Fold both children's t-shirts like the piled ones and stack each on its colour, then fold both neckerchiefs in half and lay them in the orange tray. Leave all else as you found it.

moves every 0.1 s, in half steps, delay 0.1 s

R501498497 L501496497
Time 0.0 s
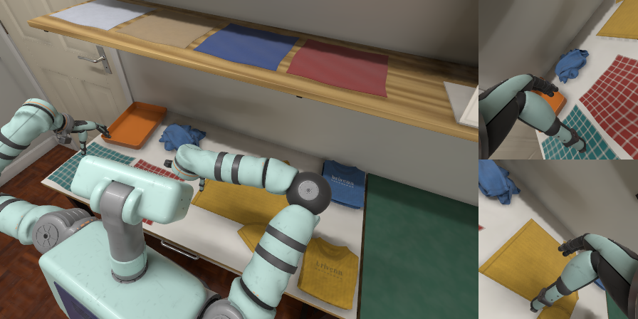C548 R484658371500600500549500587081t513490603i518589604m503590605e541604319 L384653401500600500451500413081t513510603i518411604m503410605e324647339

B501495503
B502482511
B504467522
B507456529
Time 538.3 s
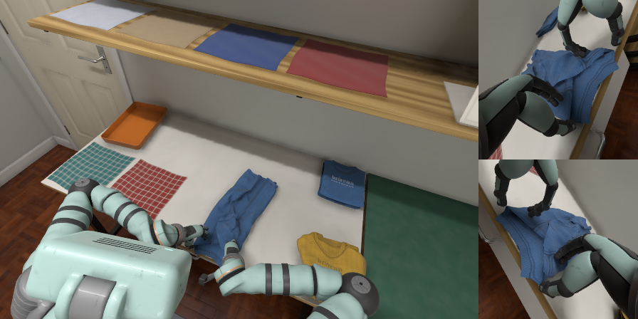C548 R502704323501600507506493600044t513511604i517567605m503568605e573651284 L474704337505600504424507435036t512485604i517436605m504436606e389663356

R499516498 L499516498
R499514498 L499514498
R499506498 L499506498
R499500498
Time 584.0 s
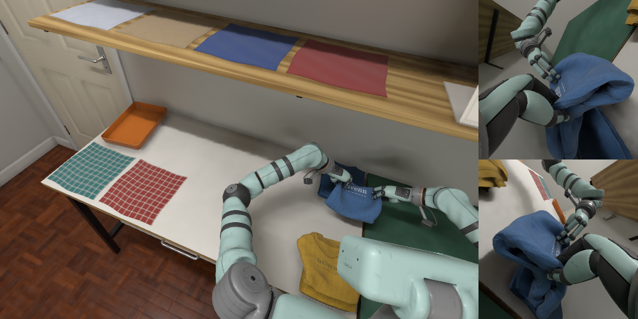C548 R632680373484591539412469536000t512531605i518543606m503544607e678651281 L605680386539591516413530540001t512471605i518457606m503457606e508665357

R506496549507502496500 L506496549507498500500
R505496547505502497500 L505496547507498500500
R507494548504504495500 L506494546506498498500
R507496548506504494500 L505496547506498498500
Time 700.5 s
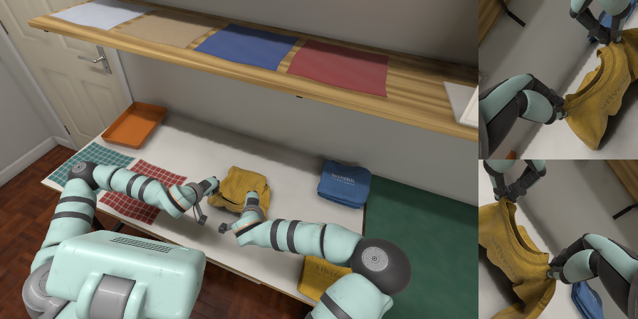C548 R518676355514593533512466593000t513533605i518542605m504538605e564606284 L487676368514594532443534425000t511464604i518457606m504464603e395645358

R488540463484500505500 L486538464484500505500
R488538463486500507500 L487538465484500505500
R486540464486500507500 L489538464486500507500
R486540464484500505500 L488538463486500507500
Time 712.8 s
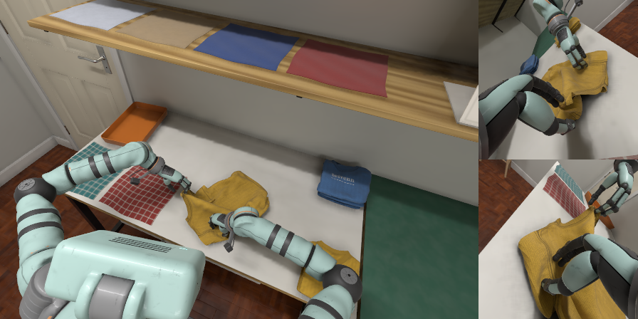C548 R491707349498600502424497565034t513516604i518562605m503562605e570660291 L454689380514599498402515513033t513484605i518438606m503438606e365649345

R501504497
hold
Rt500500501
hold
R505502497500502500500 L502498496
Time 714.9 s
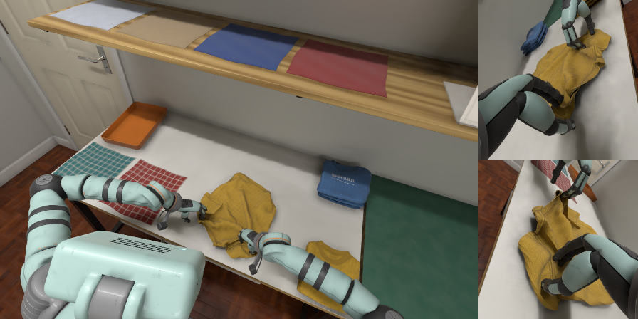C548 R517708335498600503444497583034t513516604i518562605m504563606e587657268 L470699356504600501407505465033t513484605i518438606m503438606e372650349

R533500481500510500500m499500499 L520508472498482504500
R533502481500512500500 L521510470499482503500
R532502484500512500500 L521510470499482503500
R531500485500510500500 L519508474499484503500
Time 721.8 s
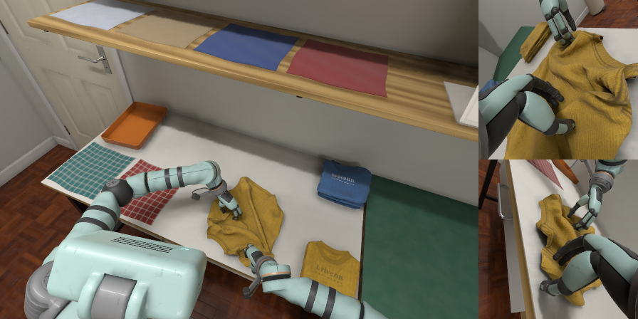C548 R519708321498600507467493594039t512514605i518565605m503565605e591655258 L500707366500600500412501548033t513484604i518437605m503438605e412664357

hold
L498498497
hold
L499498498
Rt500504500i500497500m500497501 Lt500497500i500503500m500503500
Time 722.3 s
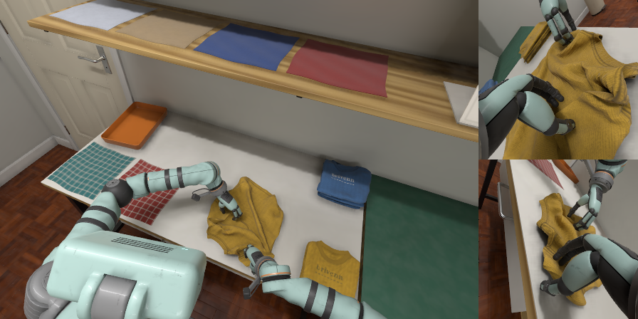C548 R519708321498600507467493594039t512514605i518565605m503565605e591655258 L500708366500600500412500548033t513484604i518437605m503438605e412665357

R497498499t500506500i500495500m500496500 L497498499t500495500i500505500m500505500
R497498502i500495500m500495500 L494498502i500505500m500505500
R498498504t500505500i500495500m500495500 L494498502t500496500i500505500m500505500
R498498504t500505500i500495500m500495500 L494498502t500496500i500505500m500505500
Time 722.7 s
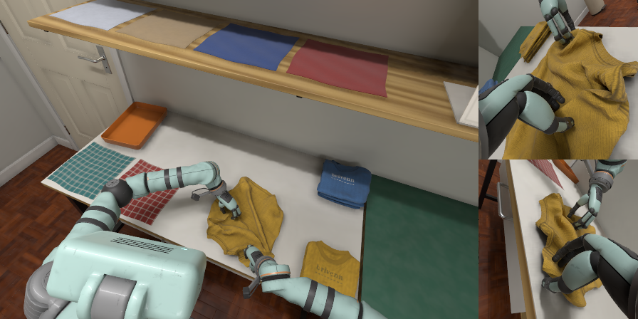C548 R519708322498600507467493594028t513519605i518559605m503560605e591655258 L500708367500600500412500548023t513479604i518443605m503443605e411665357

R495498503t500505500i500495500m500495500 L493496500t500496500i500505500m500505500
R495498503t500505500i500495500m500495500 L493496500t500496500i500505500m500505500
R498498504t500505500i500495500m500495500 L494498502t500496500i500505500m500505500
R498498504t500506500i500495500m500495500 L496498501t500496500i500506500m500505500
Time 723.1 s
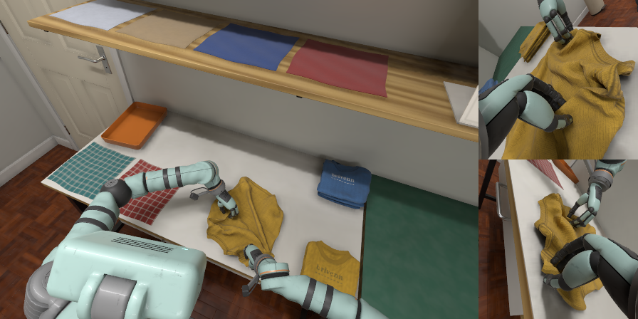C548 R519708323498600507467493594017t513524605i518554605m503554605e590656259 L499708367500600500412500548014t513475604i518448605m504449605e410665357

R497498502t500506500i500495500m500495500 L496498501t500496500i500506500m500505500
R497498502t500506499i500494500m500495500 L494498502t500496500i500506500m500506500
R498498504t500506499i500494499m500495500 L494498502t500495500i500506500m500506500
R498498504t500506500i500494500m500495501 L496498501t500495500i500507499m500506500
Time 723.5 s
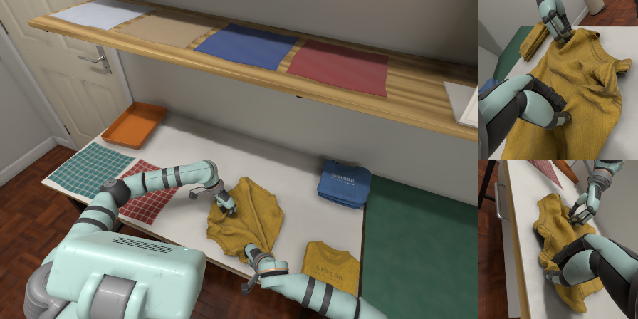C548 R518708324498600507467493594005t513531605i518548606m503548605e590656260 L498708368500600500412500548003t513471605i518455606m503455606e410665357

Ri500494500m500495501 Lt500495500i500507498m500507499
Rt500507500i500493499m500495500 L497498499t500496500i500504499m500504499
Rt500506499i499492497m500495499 Lt502481493i498514494m501508495
Rt502522491i498486494m501492496 L499498498t504466483i496523488m502514492
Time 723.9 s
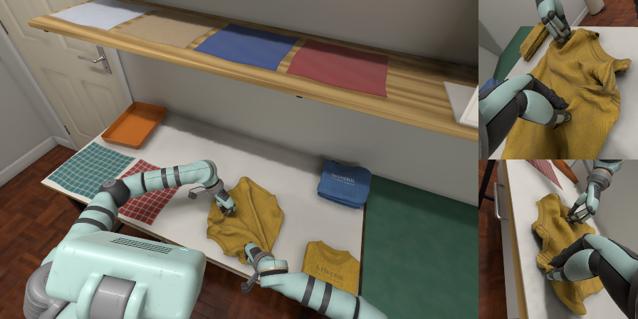C548 R518708324498600507467493594001t512531606i519544606m503545606e590656261 L497708368500600500412501548000t513470606i518457606m503458607e409665357

Rt505538482i496476488m502486493 Lt506458473i496530481m502517489
Rt507547472i495471482m502483490
hold
hold
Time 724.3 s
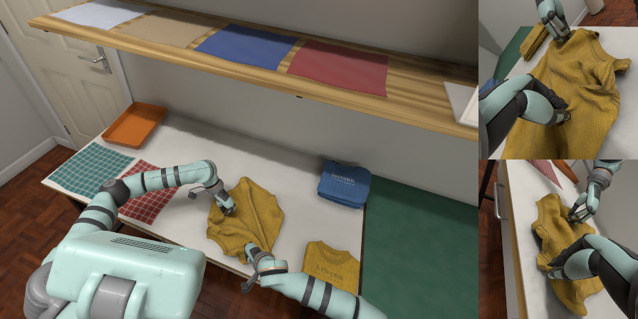C548 R518708324498600507467493594000t511533606i518542606m502543606e590656261 L497708368500600500412500548000t513469605i518457606m503458606e409665357

hold
R499494498i495471482 L496490498
R498486501 L494482499t506459474
R498482501 L494478499m502517490
R500480500 L494478499
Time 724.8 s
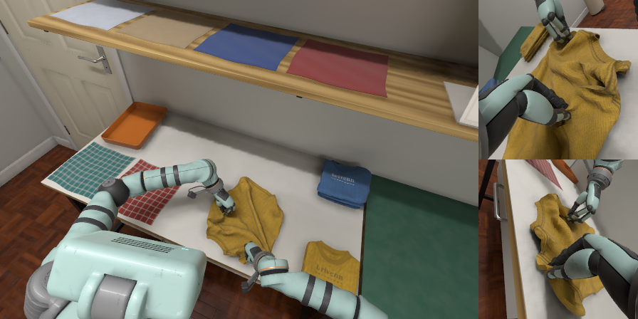C548 R518706325498600507467493594000t512533606i519543606m503543606e590655261 L497706368500600500412501548000t513469605i518457606m503459606e409663358

R500480500 L494478499
R500480500 L493478497500498500500
R504476502500504500500 L487474494500484500500
R508472505499510498500 L477470494500472500500
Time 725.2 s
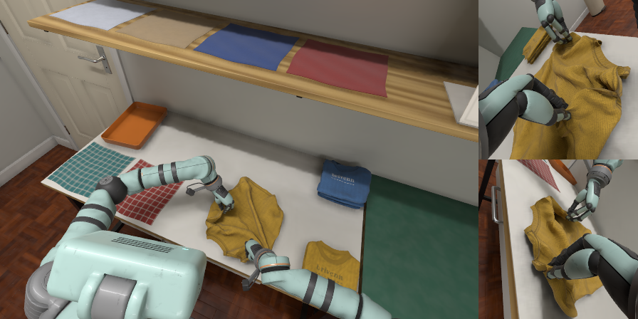C548 R518703325498600507467493594000t512533606i519543606m503543606e590652261 L496702368500600500412500547000t513469605i518458606m504459607e408661358

R508470505499512498500 L472468494500466500500
R508472505499512498500 L474468493500464500500
R508472505500510500500 L474470493500466500500e460468497
R510472505500510500500 L474470493499466498500
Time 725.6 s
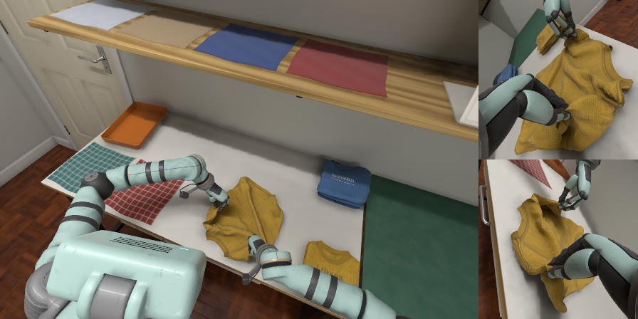C548 R521697327499600506476494597000t511533606i519543606m503543606e590647262 L490695367500600500402500521000t513469605i518458606m504459607e395654358

R510472505497512499500 L476468492499466498500
R508474505499512498500 L477470494498468501500
R504482502 L483482497498480501500
R500492500500502500500
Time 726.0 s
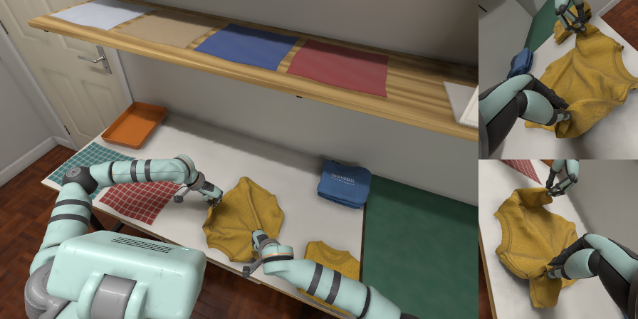C548 R523691328500600505483495598000t511533606i519543606m503543606e590644262 L485689366501600500400501497000t513469605i518458606m504459607e389648356

hold
hold
hold
hold
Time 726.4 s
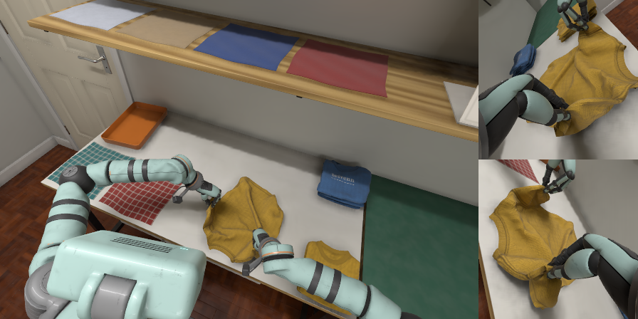C548 R523691328500600505484495599000t511533606i519543606m503543606e590644262 L485689366501600499400501496000t513469605i518458606m504459607e389648356

R505486508 L490490499502486499500
R512474518500502500500 L479482501502472499500
R513468520500504500500 L474480500502466499500
R514468522501504497500 L474480500503466498500
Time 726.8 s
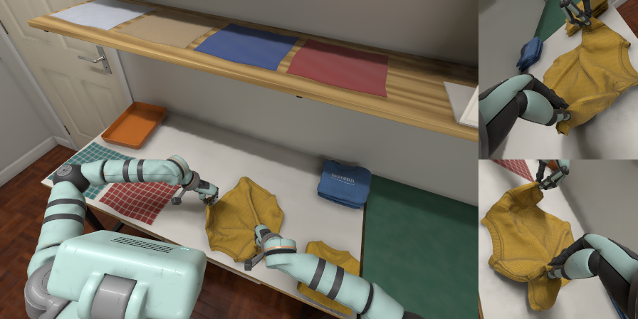C548 R525688331500600505485495599000t511533606i519543606m503543606e590642262 L482687366501600500402501482000t512469605i518458606m504459607e386646355

R514468522501504497500 L475480502503468498500
R514470522502504499500 L475480502502468499500
R515470523502504499500 L475482502502466499500
R516470521499504498500 L477480501502466499500
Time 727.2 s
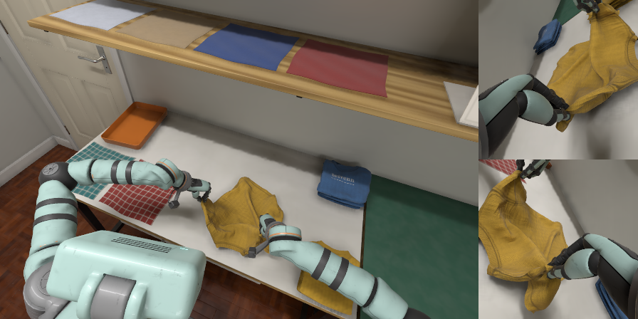C548 R528682336501600505488495599000t511534606i519543606m503543606e589639263 L476683367502600503410503457000t512469605i518458605m504459607e381641353

R513470520499504498500 L477480501502468499500
R513468520502504499500 L478478503503468498500m502517489
R512460518509506496500 L486468507507476496500
R510454515516510495500 L495456510512486492500
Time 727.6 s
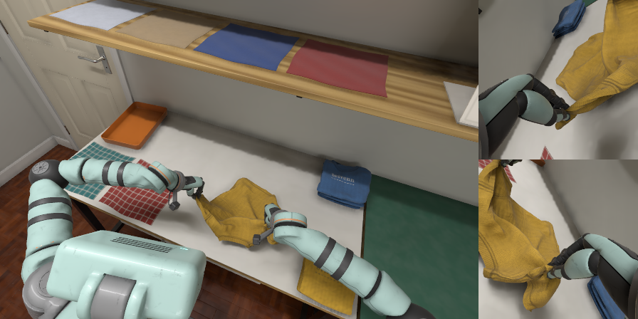C548 R532675341502600506491494599000t511534606i519543606m503543606e588636265 L472678368503600506423506437000t511469605i518458605m503459607e378637351

R506450513516512495500e497478502 L499452513514490493500
R505450511517512496500 L499450513516490492500t508459474i495528482
R506450513518510495500 L500450514516490492500t509459474
R508450512517510494500 L502452513515490490500
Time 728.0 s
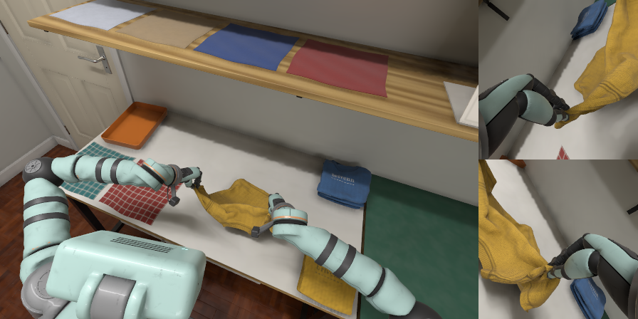C548 R534663346507598520500480598000t511534606i519543606m503543606e587631265 L472667372509598519430520431000t510468605i518460605m503459607e376632350

R508452512517510496500 L500452514515488490500
R506452513517510496500 L499452513514488493500
R506450513517512494500 L500452512514490493500
R506450513517510494500 L500450512515492490500
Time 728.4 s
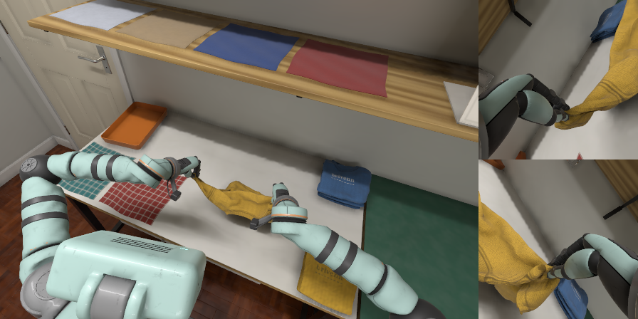C548 R536654349512595530506470595000t511534606i519542606m503543606e586628266 L472658376513595529437530429000t510468605i518460605m503459607e377630350

R504452509518506495500 L499452510516494492500
R503452505518502495500 L501452509517496494500
R503452505517502494500 L502452506516498492500
R504452507517502494500 L502454506516500492500
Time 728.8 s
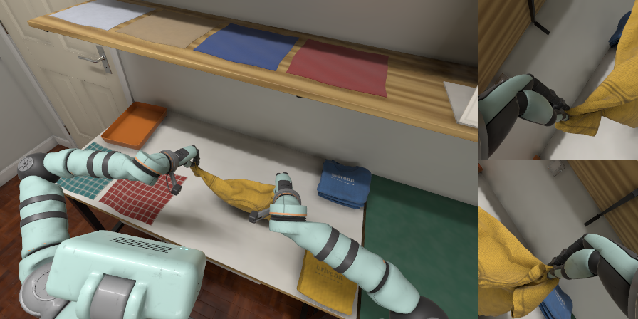C548 R537643352517589541508457590000t511534606i519542606m503543606e586626266 L472647379517590541442543431000t510468605i518460605m502459607e377628349

R502454506517500494500 L502454506518500491500
R502454506517500494500 L502452506518498491500
R503452505517502494500 L502452506517498494500
R504452507517502494500 L502452506517500494500e503490498
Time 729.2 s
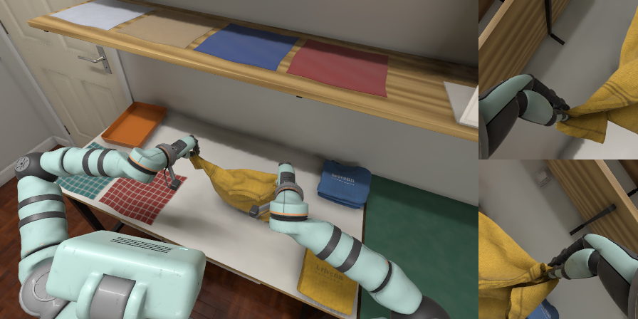C548 R538632354522581554506444582000t510535605i519542605m503543606e585624266 L473636381522582553446556437000t510468605i518460605m502459607e377626349

R503454508517500494500 L502452506516500492500
R503454505517500494500 L502454506516498492500
R503452505517502494500 L503454508516498492500
R503452505517502494500 L503452508516500492500
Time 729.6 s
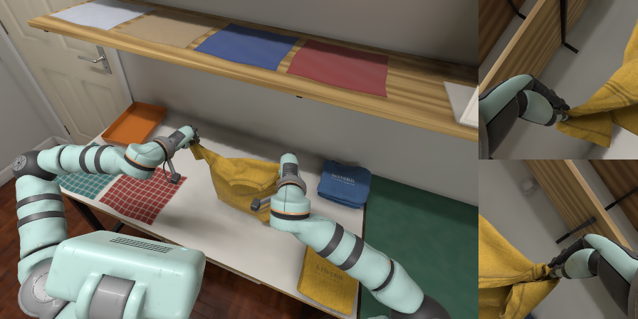C548 R539623356526574562504435576000t510536605i519541605m502544606e585623267 L473627383526574562450565443000t509468605i518460605m502459607e377625348

R502454506517502494500 L502452506516500492500
R502458506517502494500e496494505 L502456506516498492500
R502472503 L499472503511498495500
Ri495474483 L499490498
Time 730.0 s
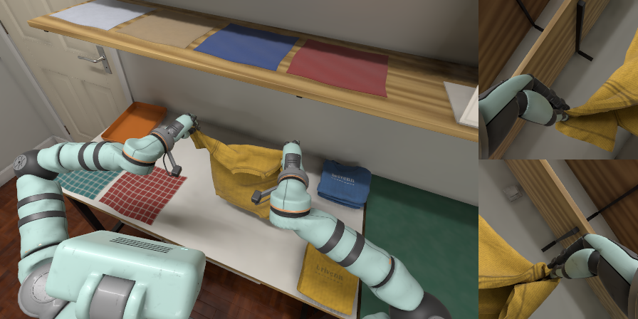C548 R540614358530565570502426567000t509536605i518540605m502545607e584622268 L474617386530565570454574451000t509468605i518460605m502459607e378624348

hold
hold
hold
hold
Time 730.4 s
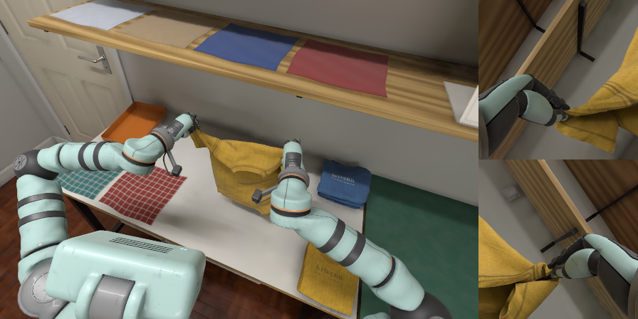C548 R540613359530564570502426567000t509537605i518540605m502545607e584621267 L474617386529564571454574451000t509468605i518460605m502459607e378624348

hold
hold
hold
hold
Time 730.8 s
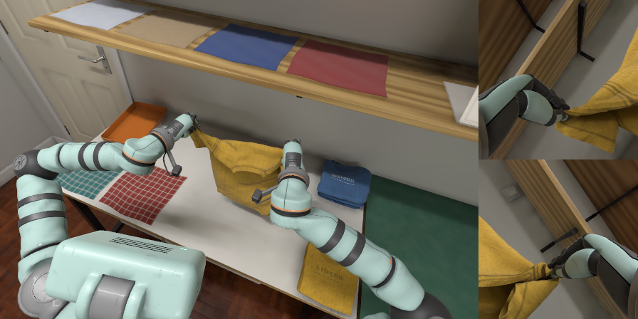C548 R540613358530564570502426567000t509537605i518540605m502545607e584621267 L474617386530564571454574451000t509468605i518460605m502459607e378624348

hold
hold
hold
hold
hold
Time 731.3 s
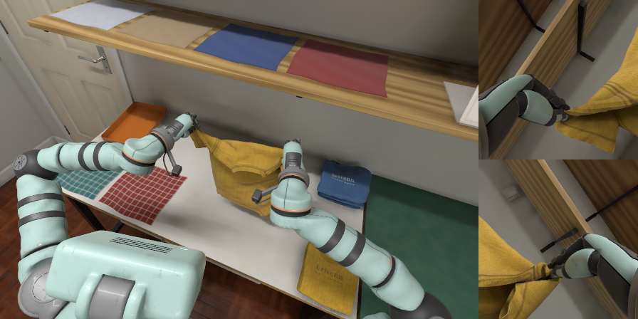C548 R540613358530564570502426567000t509537605i518540605m502545607e584621267 L474617386529564571454574451000t509468605i518460605m502459607e378624348

hold
hold
hold
R506508517506500498500 L508508516506500498500
R514518536509500496500 L517518537509500496500
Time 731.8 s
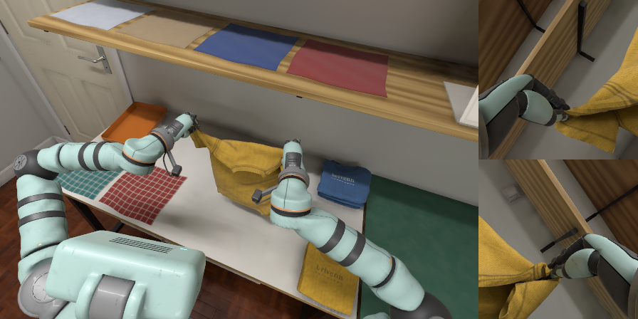C548 R540613358530564570502426567000t509537605i518540605m502545607e584621267 L474617386529564571454574451000t509468605i518460605m502459607e378624348

R518526546509500496500 L521524546509500496500
R518524546509500496500 L521522546509500496500
R520510549508500497500 L522510548507500496500
R522500552 L521500551503500498500e528510513
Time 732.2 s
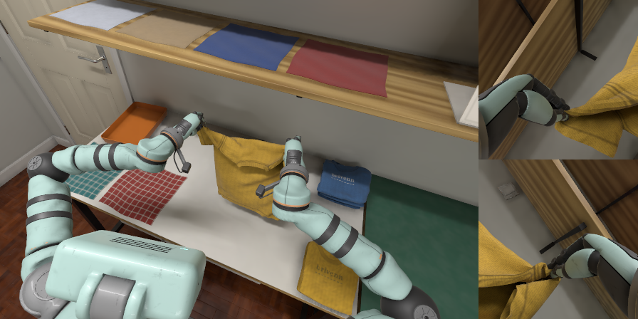C548 R544619369532559575500421562000t509537605i518540605m502546607e584628272 L479622396531559575456579457000t509468605i518461605m502459607e381631352

R523498554 L523498554e529504512
R524498556 L524496556
R526496557 L524496558
R526496557e481500529 L524496558
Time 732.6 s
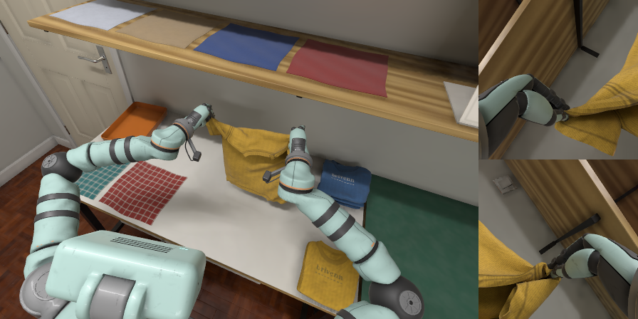C548 R549619381532558575499421561000t509537605i518540605m502545607e581630278 L484623408531558576457579458000t509468605i518461605m502459607e388632354

R524496556 L523496557
R522494555 L523496554
R523496557 L524496556
R524496556 L524496556
